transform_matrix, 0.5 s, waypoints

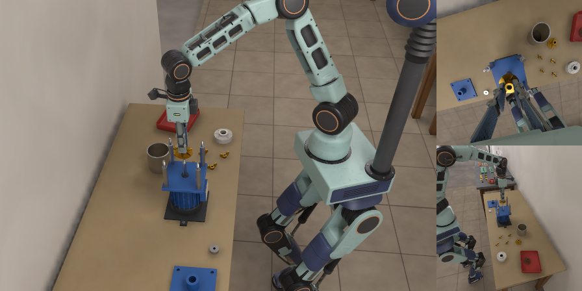R 490 -71 288, -1 -1 -100, -34 -94 1, 21. Base. Camera 649 969 1212, -19 -72 -66, -97 25 0
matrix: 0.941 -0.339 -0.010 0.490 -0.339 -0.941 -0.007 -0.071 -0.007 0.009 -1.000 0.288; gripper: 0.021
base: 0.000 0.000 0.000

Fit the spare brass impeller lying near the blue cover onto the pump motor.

matrix: 0.941 -0.340 -0.007 0.491 -0.340 -0.940 -0.008 -0.072 -0.004 0.010 -1.000 0.252; gripper: 0.009
